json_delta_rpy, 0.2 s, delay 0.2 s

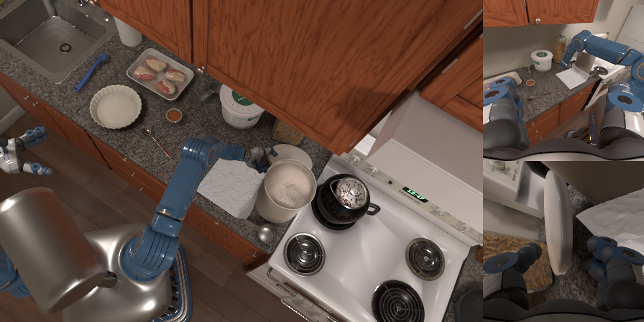R 379 -683 81, -15 -88 -45, -37 47 -80, 57, tips 0 -40 116, 15 39 117, -15 39 117. L 361 110 506, 13 -96 -25, -98 -16 13, 115, tips 0 72 116, 15 -71 117, -15 -71 117. Camera -145 -278 1534, 34 -18 -92, -20 -97 11

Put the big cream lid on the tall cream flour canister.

{"right": {"position": {"x": -0.4, "y": -1.7, "z": -0.2}, "grip": 0.38, "thumb": {"thumb_x": 0.0, "thumb_y": 2.5, "thumb_z": 0.0}, "index": {"index_x": 0.0, "index_y": -2.4, "index_z": 0.0}, "middle": {"middle_x": 0.0, "middle_y": -2.4, "middle_z": 0.0}}}
